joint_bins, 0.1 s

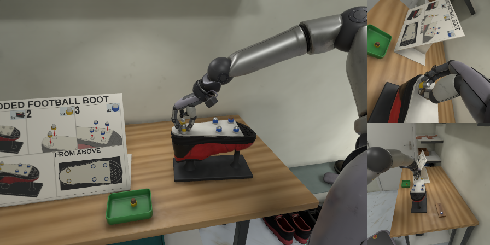R joints 146 37 32 108 -69 -31 26, 524 -107 183, 0 0 -100, 90 43 0, 10, tips 11 28 104, 20 50 104, 5 51 105, -9 36 47. Torso joints 710. Base. Camera 101 304 510, 64 -61 -47, -70 -72 0

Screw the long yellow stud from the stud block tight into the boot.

135 103 119 129 128 125 177 0 128 128 128 128 128 128 128 128 128 128 128 128 128 128 128 128
